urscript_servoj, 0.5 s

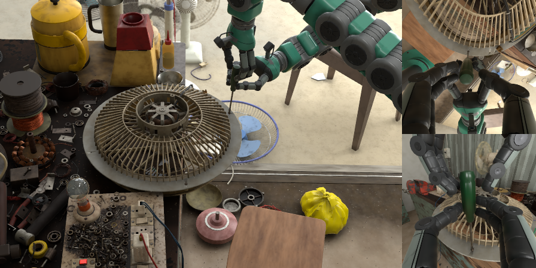R joints 29 18 -18 24 128 31 -63, 773 -58 177, 50 86 1, 86 -50 6, 17, tips 0 -17 145, 12 17 146, -12 17 147. L joints -28 23 5 -1 -4 37 161, 776 -57 220, 6 -2 -100, 80 -60 6, 33, tips 0 25 145, 12 -25 146, -12 -25 146. Camera 435 1195 1163, 24 -70 -67, -94 -35 3
servoj([0.5034, 0.3163, -0.3206, 0.4191, 2.2357, 0.5441, -1.0915]) # right
rq_move(221) # right
set_thumb([0.000, -0.017, 0.145]) # right
set_index([0.012, 0.017, 0.146]) # right
set_middle([-0.012, 0.017, 0.147]) # right
servoj([-0.4905, 0.4056, 0.0810, -0.0145, -0.0648, 0.6386, 2.8119]) # left
rq_move(188) # left
set_thumb([0.000, 0.025, 0.145]) # left
set_index([0.012, -0.025, 0.146]) # left
set_middle([-0.012, -0.025, 0.146]) # left

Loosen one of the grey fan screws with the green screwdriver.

servoj([0.5039, 0.3166, -0.3207, 0.4187, 2.2348, 0.5440, -1.0910]) # right
rq_move(251) # right
set_thumb([0.000, -0.002, 0.139]) # right
set_index([0.012, 0.005, 0.142]) # right
set_middle([-0.012, 0.003, 0.142]) # right
servoj([-0.3069, 0.3968, -0.0348, -0.0025, 0.0146, 0.6327, 1.9438]) # left
rq_move(189) # left
